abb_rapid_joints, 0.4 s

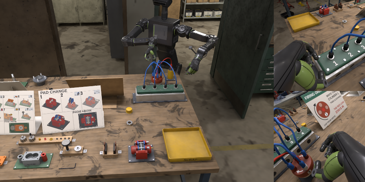R joints 70 9 -82 111 15 -90 140, 481 128 204, 38 67 -64, 87 -49 0, 13, tips 17 27 107, 17 67 108, 6 44 74, -10 40 66, -22 39 60. L joints 50 84 -49 88 95 -44 35, 527 476 204, 23 -49 -84, -91 -41 -1, 18, tips 17 -24 107, 17 -69 108, 7 -44 74, -10 -40 66, -21 -39 59. Torso joints 466. Base. Camera 2115 1031 1106, -70 -46 -55, -54 84 0
T_ROB_R: MoveAbsJ [69.9,9.1,-82.0,111.4,14.5,-90.0,140.3], vmax, fine, tool0;
T_ROB_R: g_MoveTo 13.3;
T_ROB_R: Set_thumb [16.8,27.2,106.8];
T_ROB_R: Set_index [17.2,67.1,108.1];
T_ROB_R: Set_middle [6.4,43.8,74.1];
T_ROB_R: Set_ring [-10.3,40.3,65.6];
T_ROB_R: Set_little [-21.7,38.7,59.8];
T_ROB_L: MoveAbsJ [50.3,83.6,-48.5,88.1,94.8,-44.1,34.8], vmax, fine, tool0;
T_ROB_L: g_MoveTo 18.0;
T_ROB_L: Set_thumb [17.0,-23.7,106.5];
T_ROB_L: Set_index [17.0,-69.4,107.8];
T_ROB_L: Set_middle [6.5,-44.0,73.9];
T_ROB_L: Set_ring [-9.6,-40.4,66.1];
T_ROB_L: Set_little [-20.9,-39.4,59.1];
Set_torso [466.0];
Set_base [0.0,0.0,0.0];

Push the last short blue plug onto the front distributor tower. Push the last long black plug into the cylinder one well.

T_ROB_R: MoveAbsJ [69.9,9.2,-81.8,111.8,14.7,-90.2,140.2], vmax, fine, tool0;
T_ROB_R: Set_thumb [16.8,27.1,106.8];
T_ROB_R: Set_index [17.1,66.9,108.1];
T_ROB_R: Set_middle [6.4,43.9,74.3];
T_ROB_R: Set_ring [-10.4,40.2,65.6];
T_ROB_R: Set_little [-21.4,38.6,59.7];
T_ROB_L: MoveAbsJ [49.9,84.2,-48.4,88.3,96.6,-44.1,33.0], vmax, fine, tool0;
T_ROB_L: g_MoveTo 17.7;
T_ROB_L: Set_thumb [17.2,-23.1,106.5];
T_ROB_L: Set_middle [6.5,-44.0,74.0];
T_ROB_L: Set_little [-20.6,-39.5,59.2];
Set_base [0.1,-0.1,0.0];
